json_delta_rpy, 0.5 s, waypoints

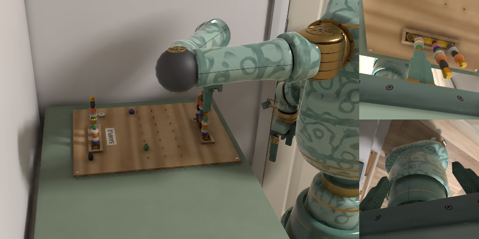R 227 -61 715, 0 0 -100, 0 -100 0, 110. L 358 211 945, 1 0 -100, 73 -69 0, 0. Base. Camera -251 1215 1583, 49 -71 -50, -81 -59 3

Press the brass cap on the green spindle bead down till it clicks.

{"right": {"position": {"x": 1.3, "y": 0.5, "z": 0.0}, "rotation": {"roll": 0.0, "pitch": 0.1, "yaw": 0.0}}, "left": {"position": {"x": -1.3, "y": -1.0, "z": 42.0}, "rotation": {"roll": -0.1, "pitch": 0.4, "yaw": 0.0}}}
